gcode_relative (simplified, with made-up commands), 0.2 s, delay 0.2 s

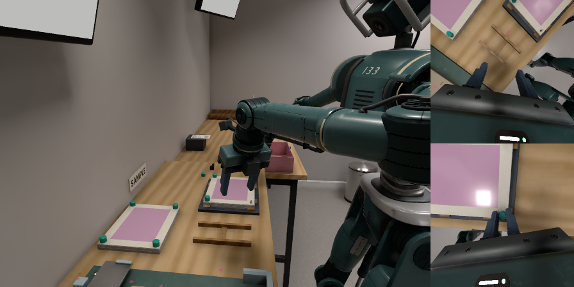R 405 -210 57, 29 8 -95, 26 -97 0, 17. L 442 195 182, 16 -31 -94, -88 -48 1, 62. Base. Camera 417 831 482, 12 -95 -28, -99 -12 0

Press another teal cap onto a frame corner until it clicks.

T1 G91 G1 X-1.2 Y-0.7 Z-11.3 A0.0 B0.0 C0.0 S0.0
